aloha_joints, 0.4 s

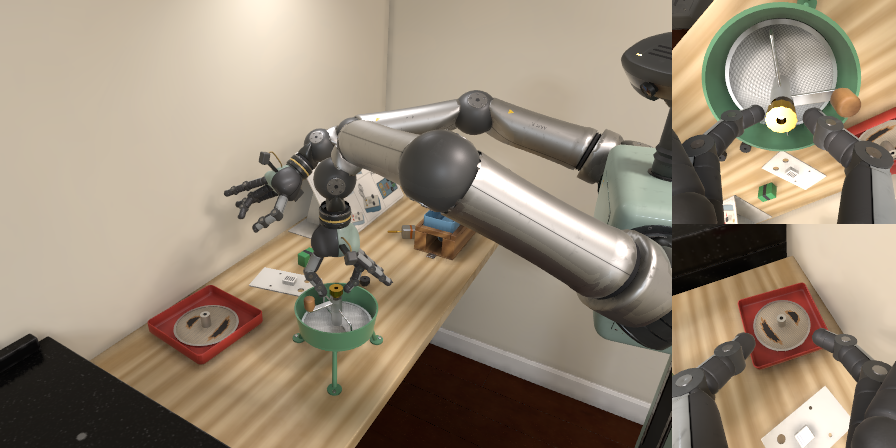R joints 107 9 -127 49 -7 33 -161, 833 47 238, 43 69 -58, 86 -51 4, 50, tips 0 -35 145, 23 102 129, 0 33 146, -23 103 129. L joints 124 20 -121 87 -73 32 11, 586 142 179, 0 0 -100, 79 62 0, 33, tips 0 26 145, 23 -103 129, 0 -25 147, -23 -100 131. Torso joints 645. Camera 250 918 771, 35 -81 -47, -92 -39 -1
[2.159, 0.348, -2.120, 1.519, -1.276, 0.556, 0.194, 0.26, 0.000, 0.026, 0.145, 0.023, -0.103, 0.129, 0.000, -0.025, 0.147, -0.023, -0.100, 0.131, 1.869, 0.160, -2.217, 0.861, -0.126, 0.571, -2.807, 0.39, 0.000, -0.035, 0.145, 0.023, 0.102, 0.129, 0.000, 0.033, 0.146, -0.023, 0.103, 0.129, 0.645]

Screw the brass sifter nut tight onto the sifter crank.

[2.158, 0.348, -2.115, 1.518, -1.284, 0.554, 1.141, 0.26, 0.000, 0.026, 0.144, 0.023, -0.102, 0.130, 0.000, -0.025, 0.147, -0.023, -0.103, 0.129, 1.870, 0.159, -2.217, 0.860, -0.126, 0.572, -2.806, 0.40, 0.000, -0.035, 0.145, 0.023, 0.101, 0.130, 0.000, 0.032, 0.146, -0.023, 0.102, 0.129, 0.644]
